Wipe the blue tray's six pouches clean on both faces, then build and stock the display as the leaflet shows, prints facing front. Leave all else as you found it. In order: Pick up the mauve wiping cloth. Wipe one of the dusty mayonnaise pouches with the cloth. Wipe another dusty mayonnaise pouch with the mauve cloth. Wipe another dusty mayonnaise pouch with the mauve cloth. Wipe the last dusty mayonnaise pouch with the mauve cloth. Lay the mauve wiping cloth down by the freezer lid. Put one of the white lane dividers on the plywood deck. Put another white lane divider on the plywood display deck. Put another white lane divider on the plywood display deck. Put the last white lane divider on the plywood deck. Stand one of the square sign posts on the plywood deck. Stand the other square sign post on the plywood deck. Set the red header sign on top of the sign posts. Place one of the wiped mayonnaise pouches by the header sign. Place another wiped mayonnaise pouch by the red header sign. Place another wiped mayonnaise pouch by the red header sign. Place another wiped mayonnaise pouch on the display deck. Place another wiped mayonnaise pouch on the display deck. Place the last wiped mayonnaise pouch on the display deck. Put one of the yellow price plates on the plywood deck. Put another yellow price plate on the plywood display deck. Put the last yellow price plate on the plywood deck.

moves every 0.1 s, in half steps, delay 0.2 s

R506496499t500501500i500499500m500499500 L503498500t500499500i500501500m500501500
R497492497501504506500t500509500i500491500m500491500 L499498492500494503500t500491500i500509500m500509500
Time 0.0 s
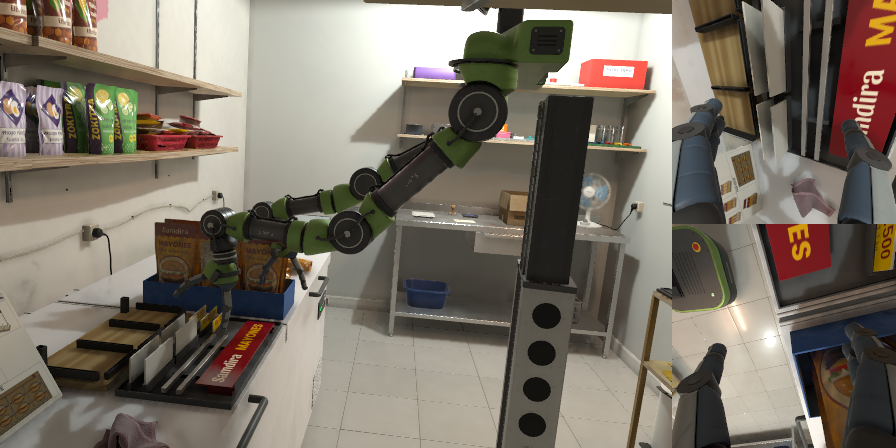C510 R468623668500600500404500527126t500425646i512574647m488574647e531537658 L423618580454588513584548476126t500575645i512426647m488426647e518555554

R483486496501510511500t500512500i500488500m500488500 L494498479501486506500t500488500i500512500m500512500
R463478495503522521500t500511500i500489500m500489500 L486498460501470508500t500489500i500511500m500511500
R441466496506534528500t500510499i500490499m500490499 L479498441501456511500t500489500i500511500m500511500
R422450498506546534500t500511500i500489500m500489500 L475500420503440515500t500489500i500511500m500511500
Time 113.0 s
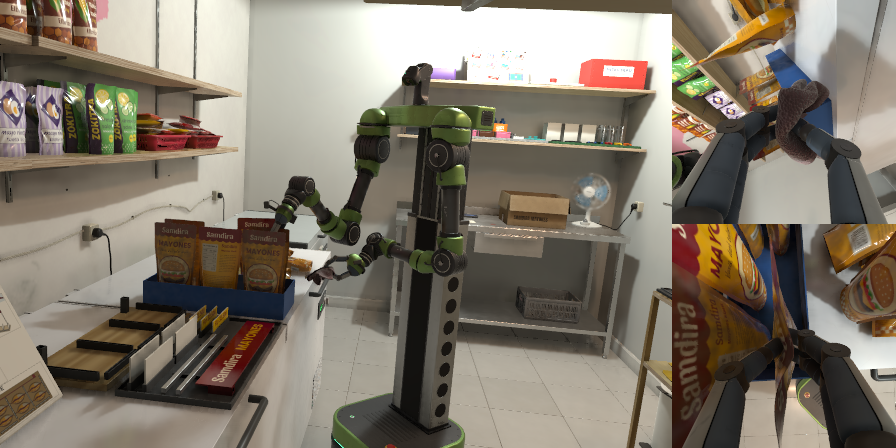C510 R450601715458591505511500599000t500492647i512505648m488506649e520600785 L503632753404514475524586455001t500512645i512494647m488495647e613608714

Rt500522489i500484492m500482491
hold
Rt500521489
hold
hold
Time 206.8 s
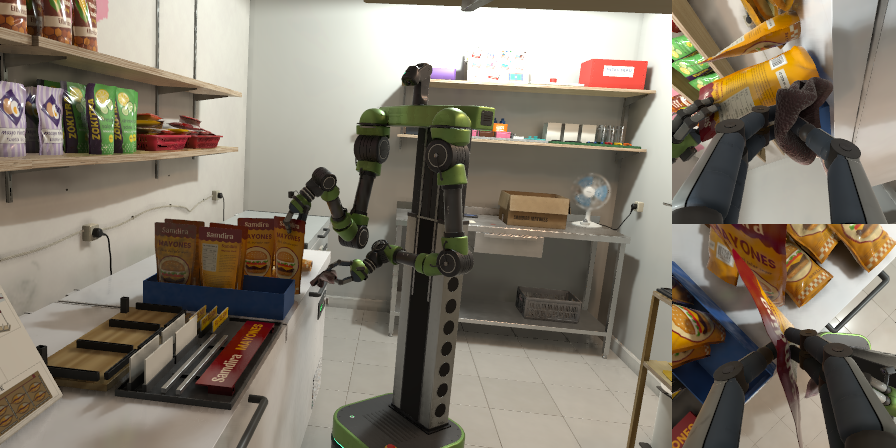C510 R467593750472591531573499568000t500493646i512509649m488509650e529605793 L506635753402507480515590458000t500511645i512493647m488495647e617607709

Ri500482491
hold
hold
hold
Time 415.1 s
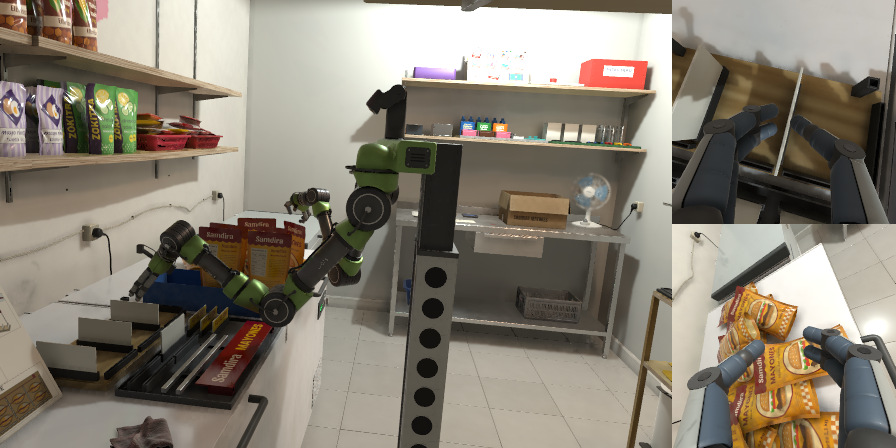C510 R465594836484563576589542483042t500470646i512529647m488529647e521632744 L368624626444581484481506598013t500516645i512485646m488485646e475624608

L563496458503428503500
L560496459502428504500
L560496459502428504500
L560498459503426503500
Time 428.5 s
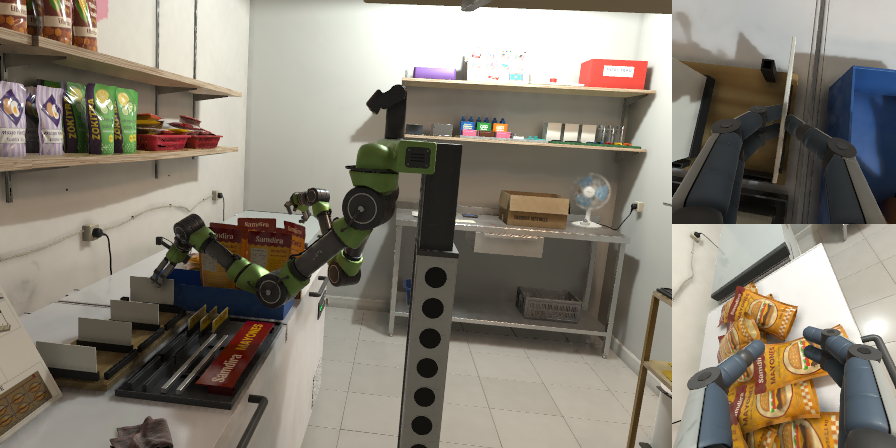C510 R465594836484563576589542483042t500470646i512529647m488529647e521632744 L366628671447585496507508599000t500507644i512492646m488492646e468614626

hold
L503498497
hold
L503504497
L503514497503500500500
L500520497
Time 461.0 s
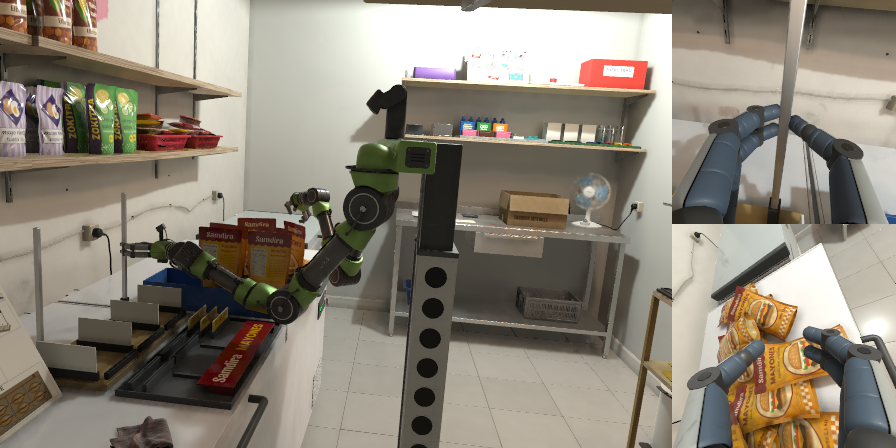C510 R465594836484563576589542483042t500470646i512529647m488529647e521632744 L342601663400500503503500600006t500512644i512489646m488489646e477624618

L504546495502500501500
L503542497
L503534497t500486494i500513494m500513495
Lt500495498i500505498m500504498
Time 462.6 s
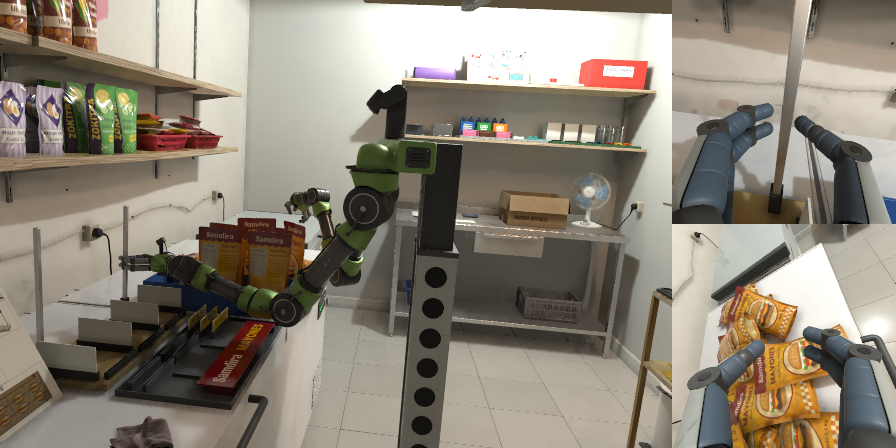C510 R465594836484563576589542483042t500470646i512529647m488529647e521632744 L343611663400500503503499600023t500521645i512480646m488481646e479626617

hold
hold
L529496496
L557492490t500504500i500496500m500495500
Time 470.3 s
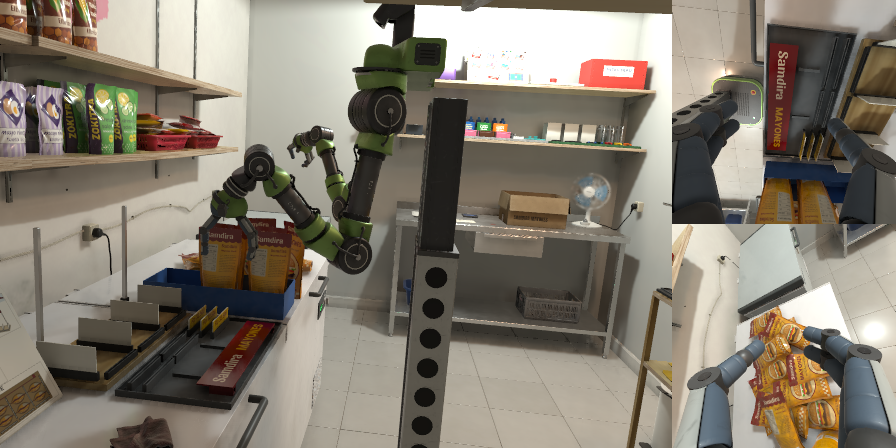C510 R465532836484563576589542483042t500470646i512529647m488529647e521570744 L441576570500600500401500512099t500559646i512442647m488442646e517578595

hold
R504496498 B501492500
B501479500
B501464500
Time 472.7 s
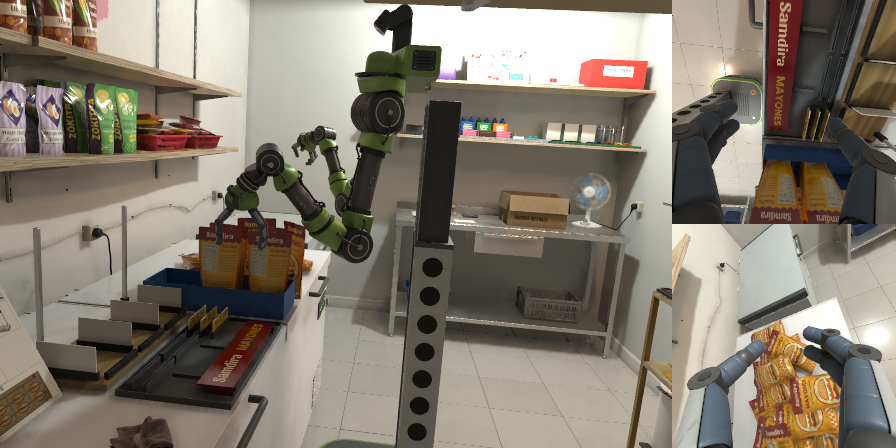C510 R468532866484563576589542483042t500470646i512529647m488529647e523570774 L444576599500600500401500512099t500559646i512442647m488442646e519578624

L504584498
L503606497
L504622498
L504628498
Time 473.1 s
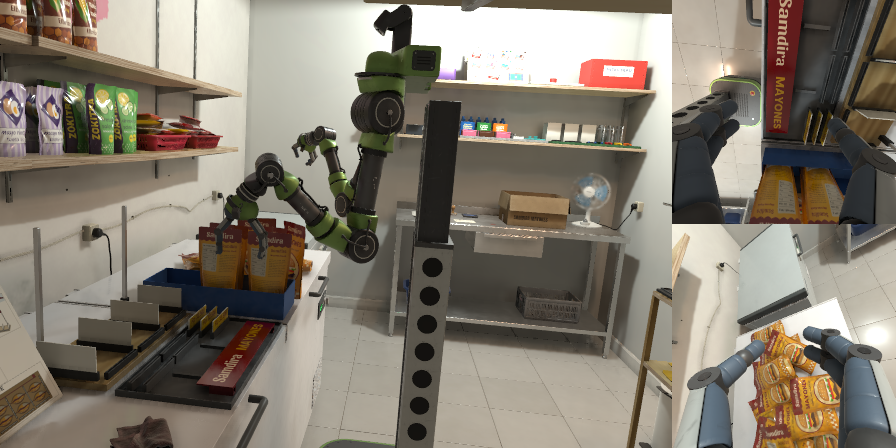C510 R468532866484563576589542483042t500470646i512529647m488529647e523570774 L444587599500600500401500512099t500559646i512442647m488442646e526579628

L504630501
L504628501
L503628500
L504628498
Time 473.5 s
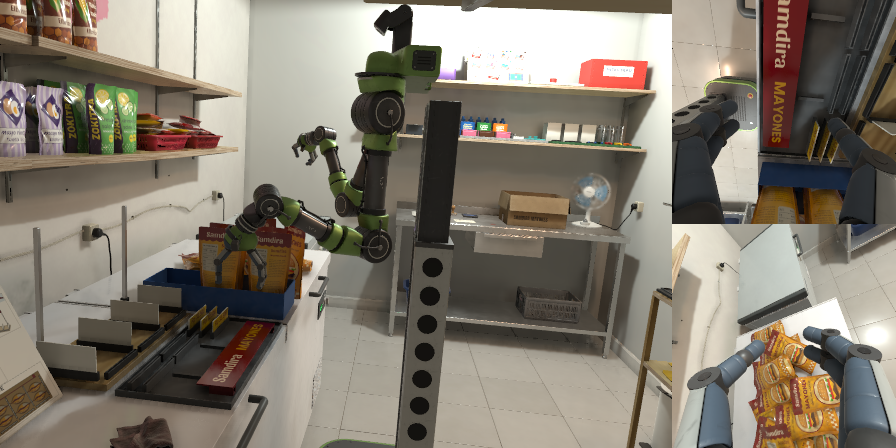C510 R468532866484563576589542483042t500470646i512529647m488529647e523570774 L444609600500600501401500512099t500559646i512442647m488442646e536579632

L504628498
L504622498499500502500
L504602498
L503578500
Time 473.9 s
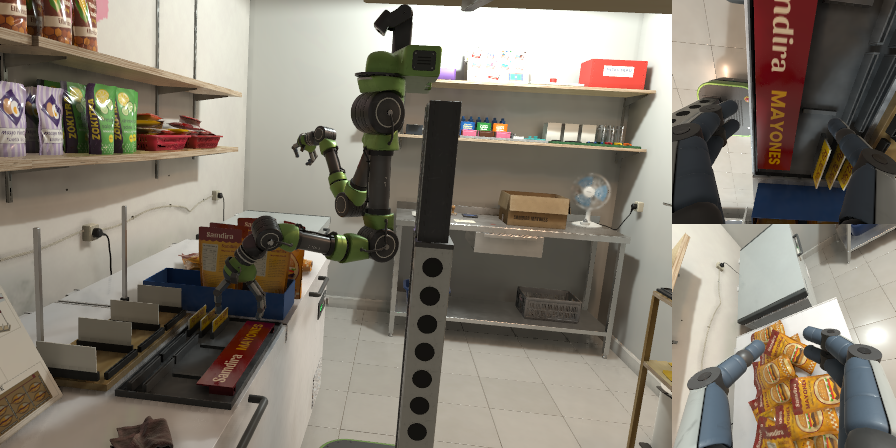C510 R468532866484563576589542483042t500470646i512529647m488529647e523570774 L444630599500600500401500512099t500559646i512442647m488442646e539579634

L503546500
hold
hold
hold
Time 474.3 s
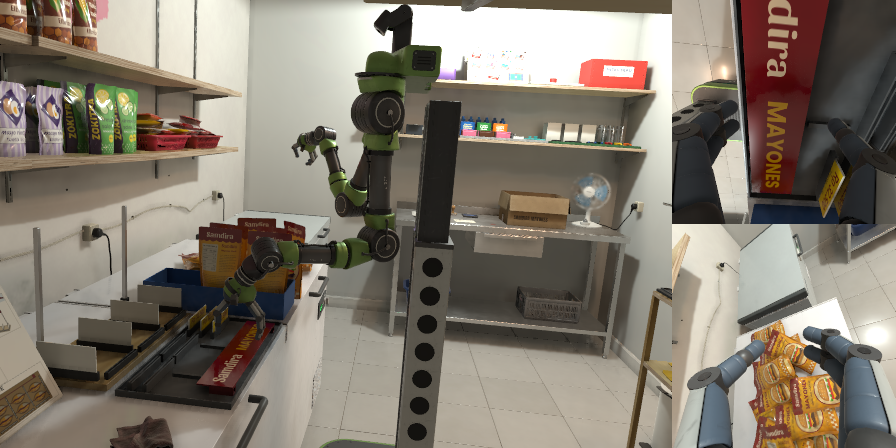C510 R468532866484563576589542483042t500470646i512529647m488529647e523570774 L444641600500600500401500512099t500559646i512442647m488442646e540579634

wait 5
L504516498
L505534497
L505544497
L504544495
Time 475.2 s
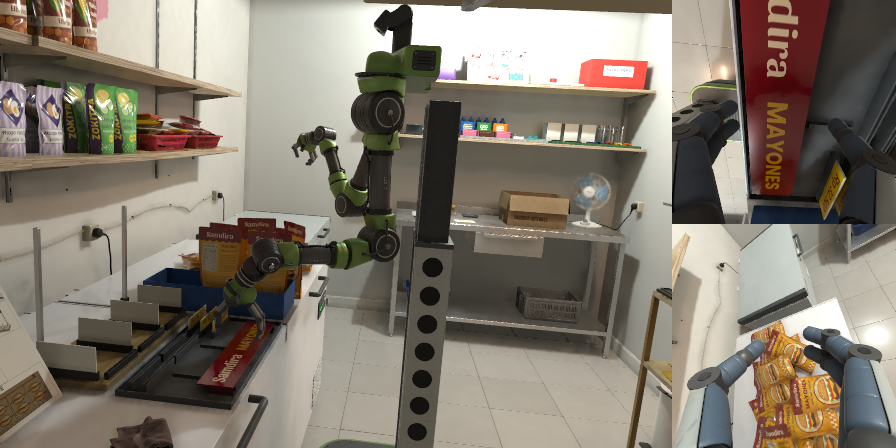C510 R468532866484563576589542483042t500470646i512529647m488529647e523570774 L444642600500600500401500512099t500559646i512442647m488442646e540579634

L501534496
L497526497500500500500
L493520499
L492514501
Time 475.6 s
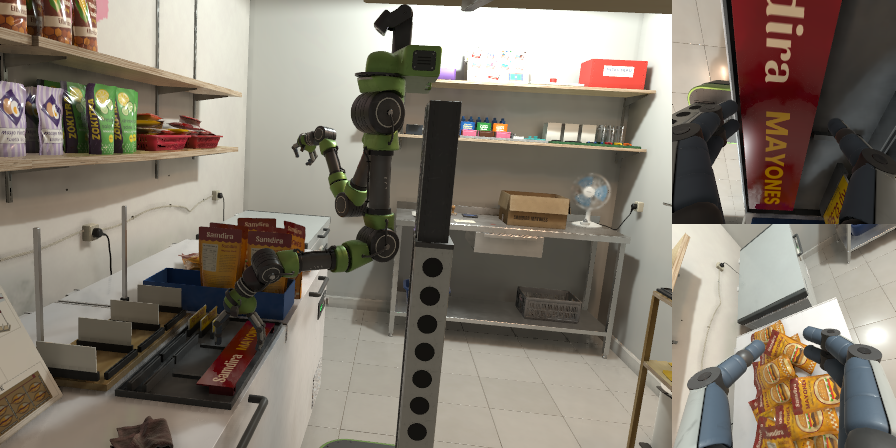C510 R468532866484563576589542483042t500470646i512529647m488529647e523570774 L445649599500600500401500512099t500559646i512442647m488442646e539579634

L493510499
L496504499
hold
Lt500497499i500504500m500505500
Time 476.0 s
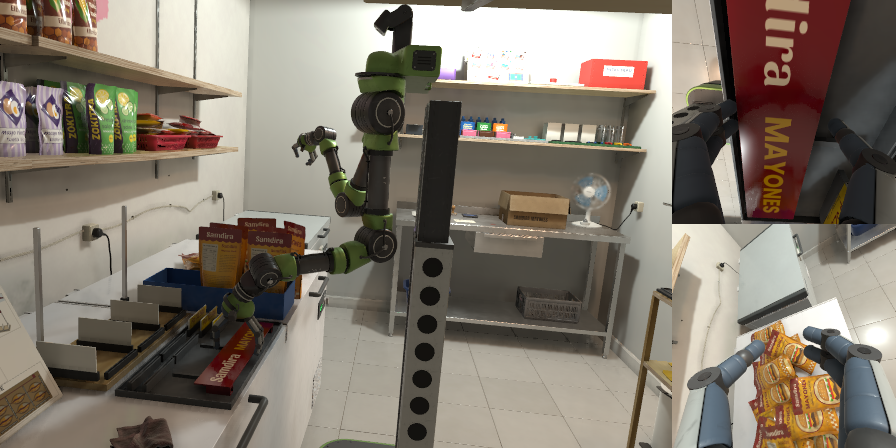C510 R468532866484563576589542483042t500470646i512529647m488529647e523570774 L443651599500600500401500512100t500559646i512441647m488442646e537579633

Li500505500m500506500
Lt500496500i500505500
Lt500494500i500505500m500500501
Lt500494500i500505500m500498500
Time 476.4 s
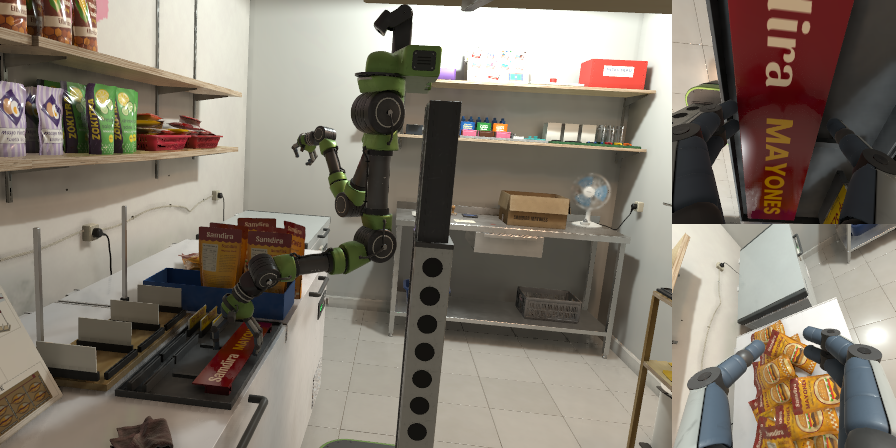C510 R468532866484563576589542483042t500470646i512529647m488529647e523570774 L443651599500600500401500512094t500556645i512445647m488445646e537579633

Lt500495500i500505500m500498500
Li500503500m500503500
Lt500487500i500511501m500511501
Lt500478499i500518500m500518501
Lt500475498i500521500m500519500
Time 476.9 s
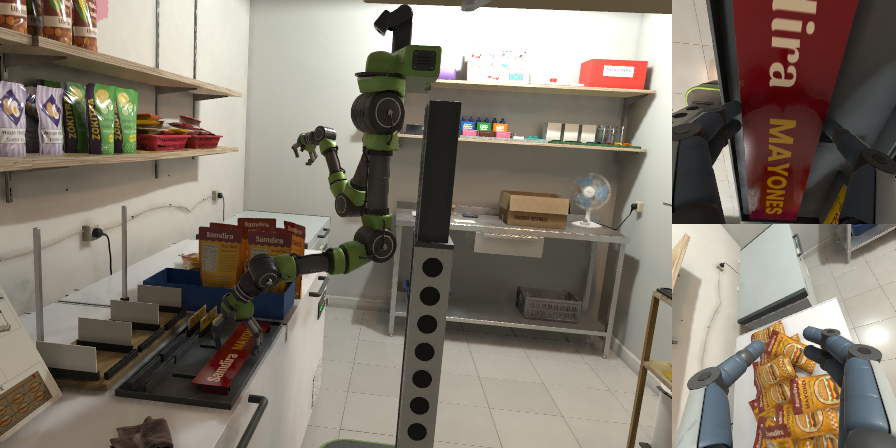C510 R468532866484563576589542483042t500470646i512529647m488529647e523570774 L443651599500600500401500512088t500552645i512447646m488446647e537579633

Lt500474497i500523499m500520499
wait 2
L501482498502500504500
L503464500501500511500
L501444498502500525500
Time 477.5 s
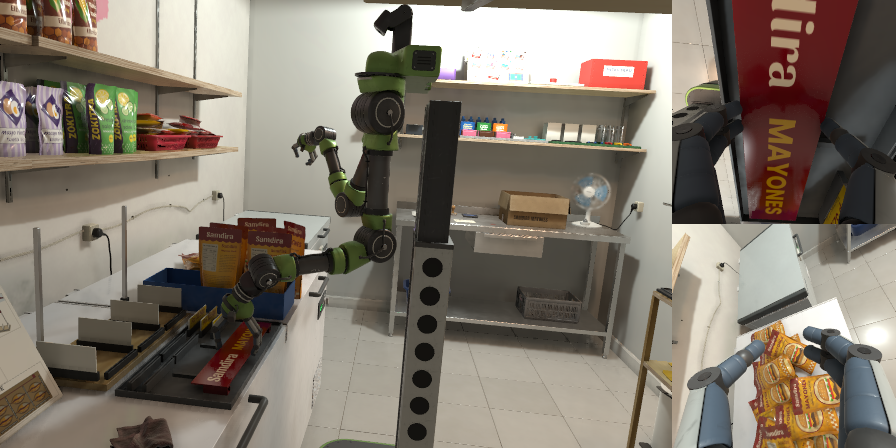C510 R468532866484563576589542483042t500470646i512529647m488529647e523570774 L443651599500600500401500512084t500549645i512448647m488448647e538579633

L501432498504500539500
L500424500508500550500
L497414500507500558500
L484404500508500563500
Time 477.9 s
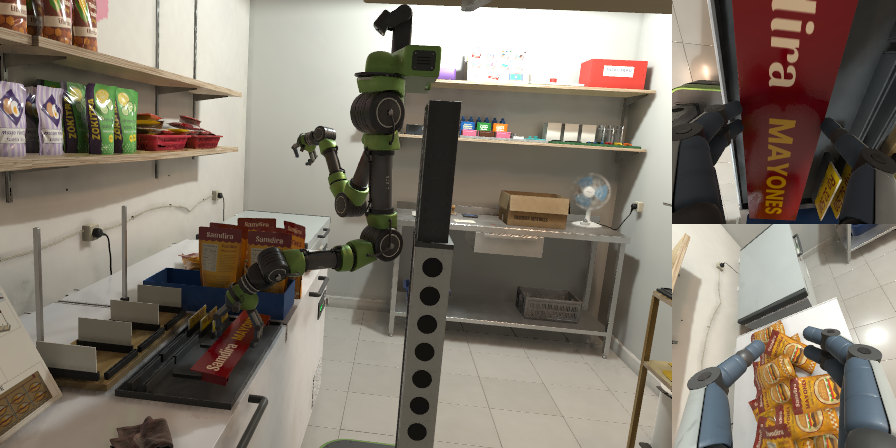C510 R468532866484563576589542483042t500470646i512529647m488529647e523570774 L442641599481598503403481512084t500549645i512448647m488448647e545578638

L470394501508500563500
L453386503507498560500
L442380504505498556500
L434380505506500552500
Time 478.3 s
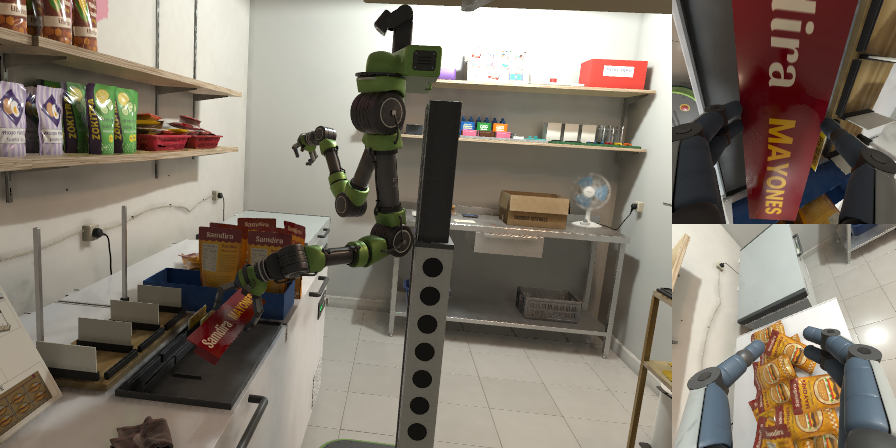C510 R468532866484563576589542483042t500470646i512529647m488529647e523570774 L437624600448585506415448511084t500549645i512448647m488448647e551576644

L430380507506500552500
L427380507508500550500
L426382509506500549500
L423384509507500548500
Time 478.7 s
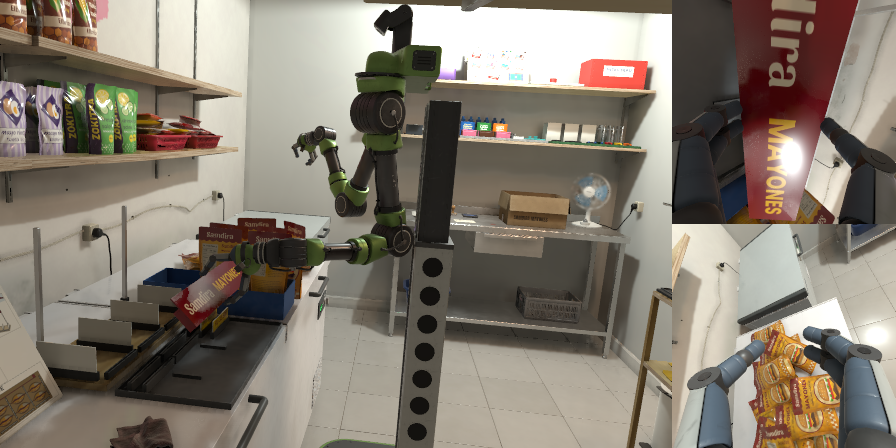C510 R468532866484563576589542483042t500470646i512529647m488529647e523570774 L425603602425566509434425508084t500549645i512448647m488448647e550577643

L417386509506500546500
L410394509506500544500
L404400509505500541500
L396408510504500537500
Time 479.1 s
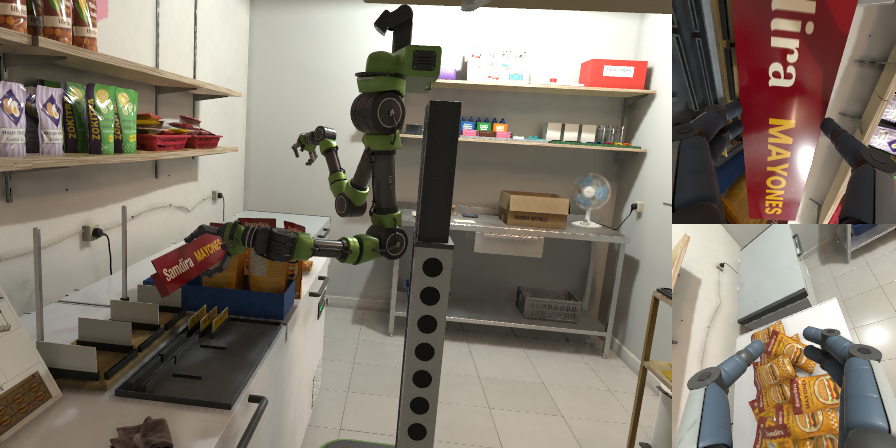C510 R468532866484563576589542483042t500470646i512529647m488529647e523570774 L410584603411544511456410505084t500549645i512448647m488448647e544578637

L389414512505500532500
L382422514504500529500
L379428514504500527500
L376432515504500524500
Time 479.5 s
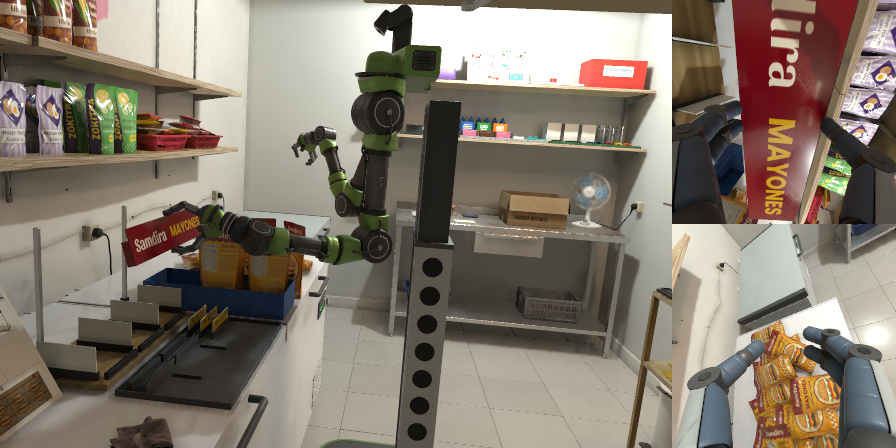C510 R468532866484563576589542483042t500470646i512529647m488529647e523570774 L389568606404524512477403503084t500549645i512448647m488448647e530579630

L376432515502500523500
L376432515502500523500
L378434513502500523500
L383442513503500521500
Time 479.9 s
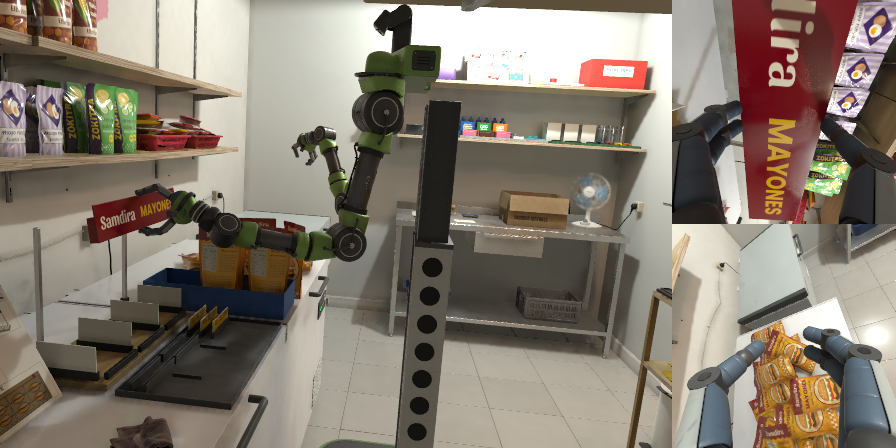C510 R468532866484563576589542483042t500470646i512529647m488529647e523570774 L370558608401512512488401502084t500549645i512448647m488448647e511576624

L390454513502500517500
L403472511501500511500
L417488509
L430500507
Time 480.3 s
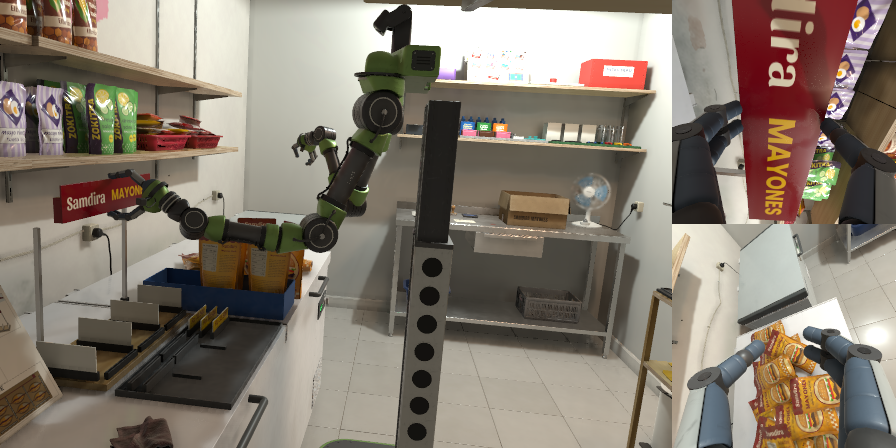C510 R468532866484563576589542483042t500470646i512529647m488529647e524570774 L351550611401502513498400500084t500549645i512448647m488448647e491569622

L444506505
L463506504
L483502502502500501500
hold
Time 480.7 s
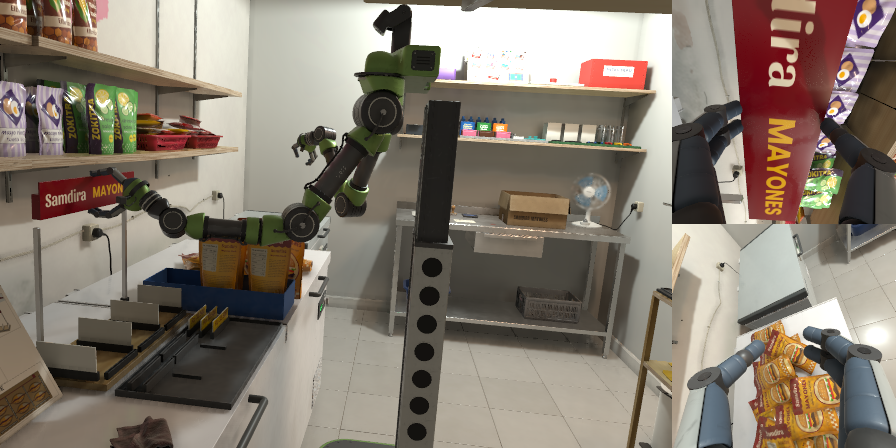C510 R468532866484563576589542483042t500470646i512529647m488529647e524570774 L340551612401500513500400500084t500549645i512448647m488448647e481563621

hold
hold
hold
hold
L503508500498500499500
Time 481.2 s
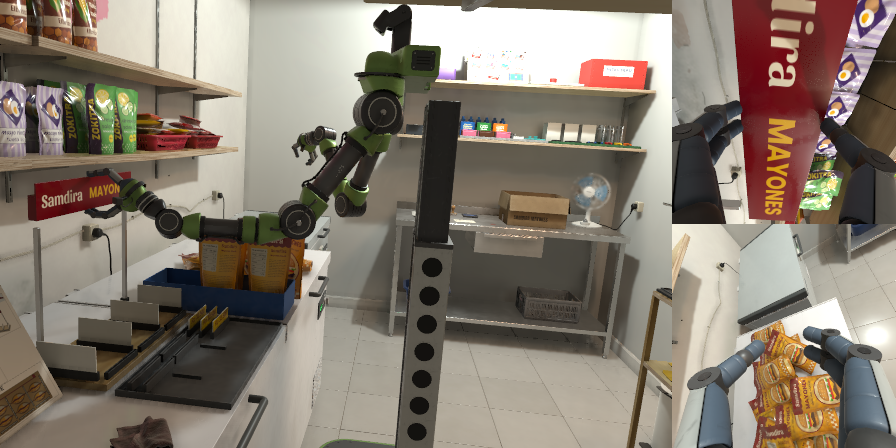C510 R468532866484563576589542483042t500470646i512529647m488529647e524570774 L339551612401500513500400500084t500549645i512448647m488448647e480563621

L503518500497500500500
L503524500
L503524497497500500500
L504522498
L504522498
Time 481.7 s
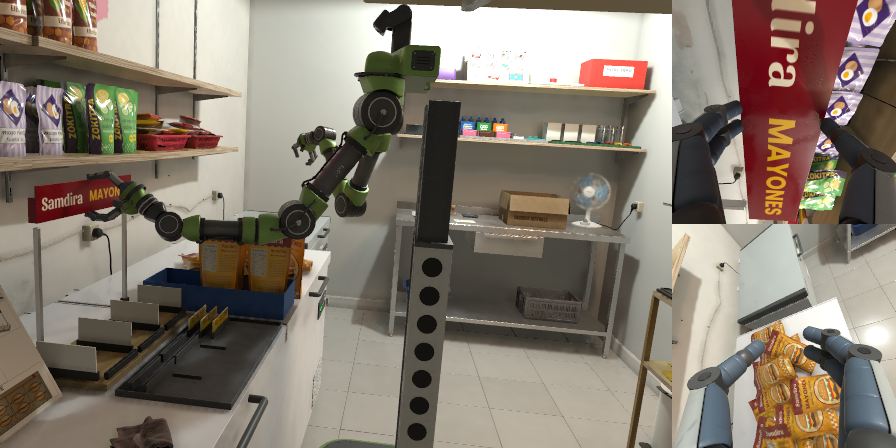C510 R468532866484563576589542483042t500470646i512529647m488529647e524570774 L339554612401500513500400501084t500549645i512448647m488448647e479562621

L503520500501500498500
L503516500503500500500
L503510500
hold
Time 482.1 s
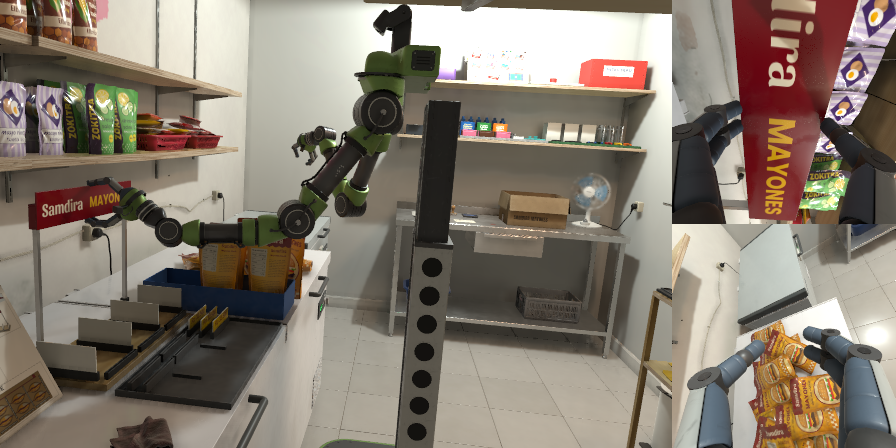C510 R468532866484563576589542483042t500470646i512529647m488529647e524570774 L339558612401501513499400501084t500549645i512448647m488448647e479562621

hold
hold
hold
hold
hold
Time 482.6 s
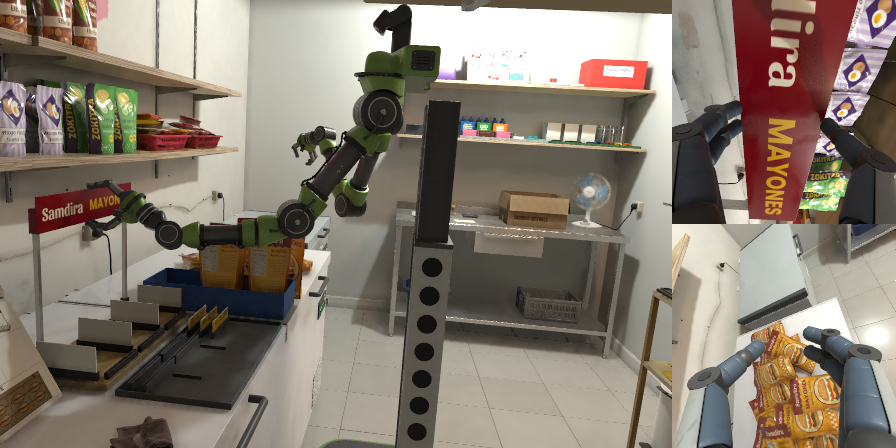C510 R468532866484563576589542483042t500470646i512529647m488529647e524570774 L339559612401501513499400500084t500549645i512448647m488448647e479562621

hold
L504514498
L504530498
L504544498
L503546500
L503540500
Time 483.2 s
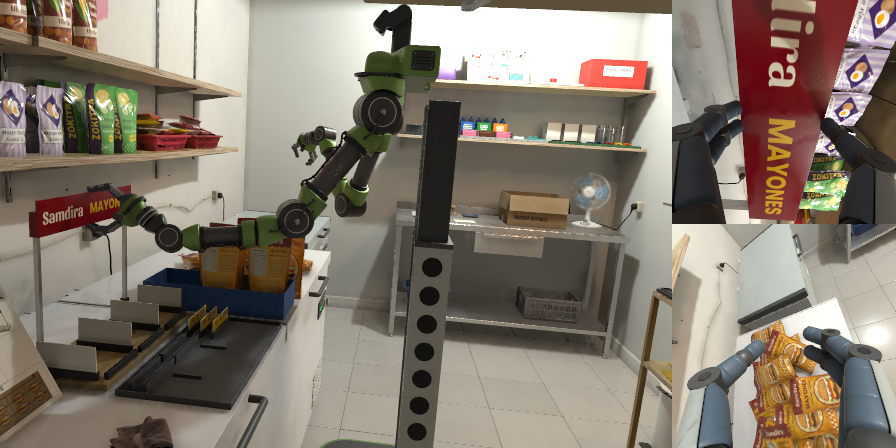C510 R468532866484563576589542483042t500470646i512529647m488529647e524570774 L339563612401501513499400500084t500549645i512448647m488448647e478562620

L503532500t500481499i500517500m500515500
L504520498t500494500i500506500m500505500
Lt500501500i500499500m500499500
Lt500502500i500498500m500498500
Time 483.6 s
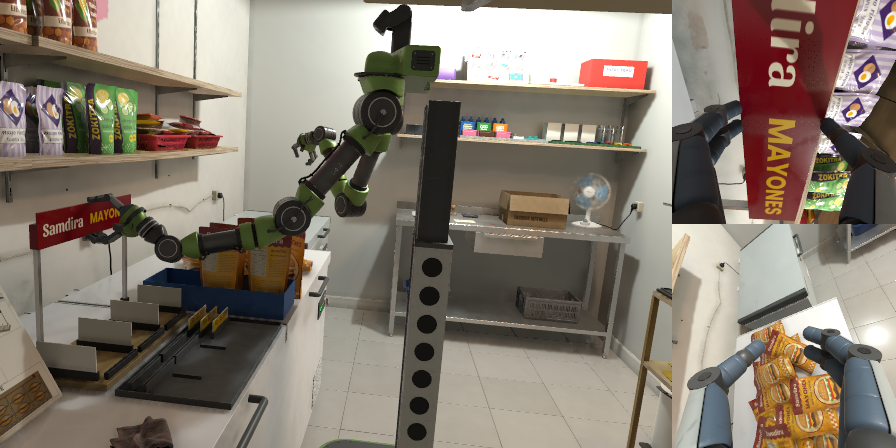C510 R468532866484563576589542483042t500470646i512529647m488529647e524570774 L339569612401500513500400500085t500550645i512448647m488448647e476560620

Lt500502500i500497500m500496500
Lt500503500i500495500m500495500
Lt500509500i500494500m500494500
Lt500510500i500496500m500497500
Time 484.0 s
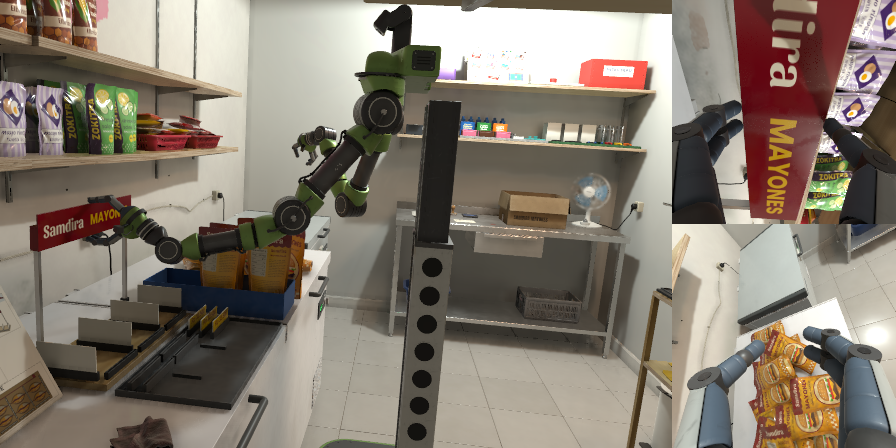C510 R468532866484563576589542483042t500470646i512529647m488529647e524570774 L340570612401501513500400500092t500554645i512445647m488444647e476560620

L503498500t500506500
Lt500501500
hold
hold
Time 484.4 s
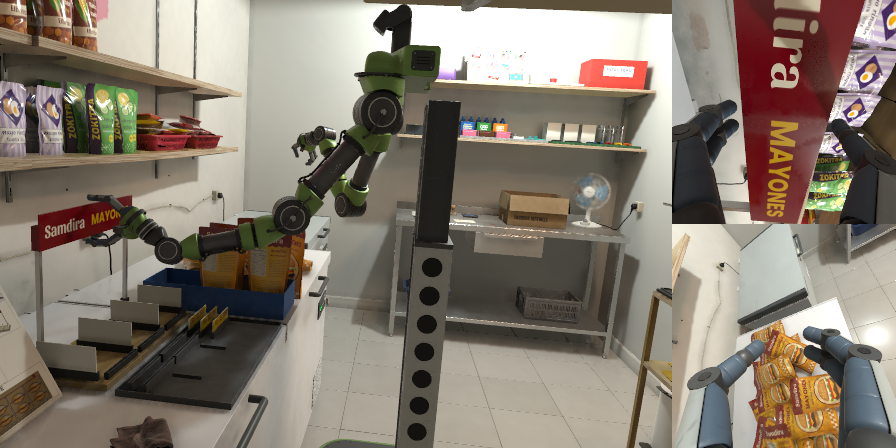C510 R468532866484563576589542483042t500470646i512529647m488529647e524570774 L339570612401501513499400500103t500562645i512441647m488441647e476560620

hold
R487504481498494499500t500496500i500504500m500504500 L527498496
R469510462497488497500t500494500i500506500m500506500 L553498492
R446518437495482496500 L580498491
R431522417495476493500 L594494492497500497500
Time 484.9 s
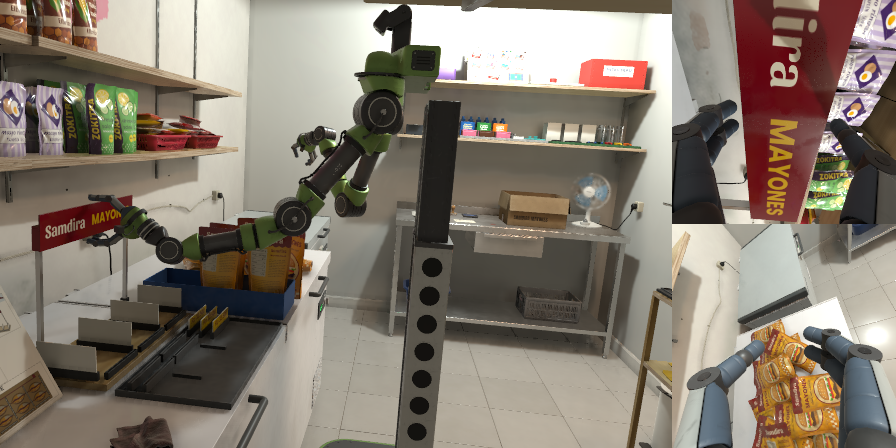C510 R465533862482564575590541486049t500466646i512533647m488533647e523570773 L344570612401501513499400501102t500561645i512441647m488441647e480563620

R421524404494472492500 L604492500490504490500
R419526400494470492500 L608488511482506480500
R424526404494472492500 L602484521474508471500
R431526407494472492500 L594480528470510465500
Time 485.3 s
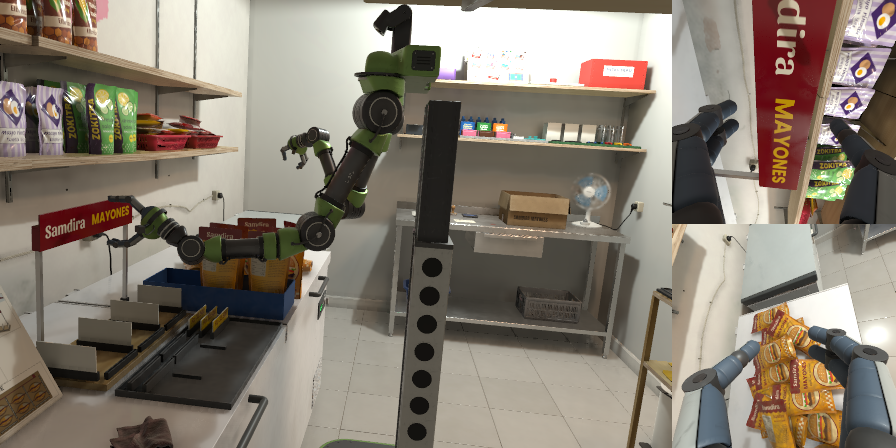C510 R453537849475567570593537497053t500464646i512535647m488535647e521572768 L359570612401507514494400505102t500561645i512441647m488441647e499573623

R439524411494474492500 L585476529467510462500
R444522410494474492500 L580478529467510462500
R449522408494474492500 L578478531465510461500
R449524401494472492500 L583480535463510457500
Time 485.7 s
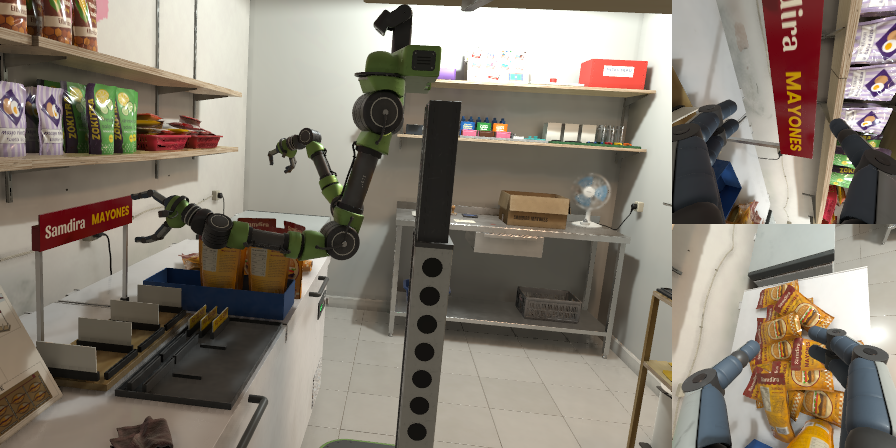C510 R442541834468570563594533510053t500464646i512535647m488535646e519572763 L373567617406530516475406524102t500561645i512441647m488441647e513577626

R450526391494470492500 L590478538461510453500
R450526381495470491500 L596480538460510448500
R454526377495468491500 L599480537458510447500
R459528373495468491500 L599480537456512446500
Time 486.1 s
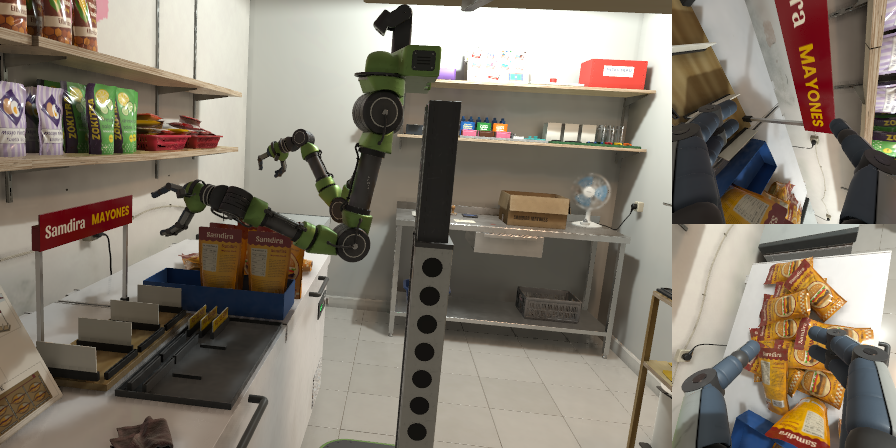C510 R433546816462574555593529525053t500464646i512535647m488535647e519573758 L388564624418555513455423546102t500561645i512441647m488441647e520578628

R466528371495466491500 L598480539456512446500
R470528369496466489500 L596478540458512447500
R476528369496466489500 L597478543457512449500
R484528368496466489500 L597478543457512449500
